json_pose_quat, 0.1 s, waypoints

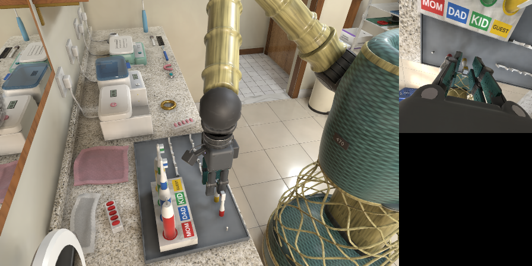R 638 40 887, 1 -1 -100, -9 -100 1, 26. Camera 826 460 1428, -25 -73 -63, -95 32 1
{"arm": {"position": [0.638, 0.040, 0.887], "rotation": [0.004, 0.999, -0.045, 0.004], "gripper": 0.026}}

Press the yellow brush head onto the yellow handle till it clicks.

{"arm": {"rotation": [0.007, 0.999, -0.042, 0.002]}}
